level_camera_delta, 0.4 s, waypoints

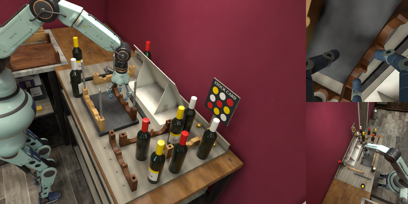R -101 746 910, -7 100 -2, 85 7 52, 70, tips 0 -43 147, 37 21 146, -37 21 147. Base. Camera 868, 7 65 76, 99 -11 0

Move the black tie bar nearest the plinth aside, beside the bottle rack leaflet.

R594517555502507494500t500500500i500500500m500500500
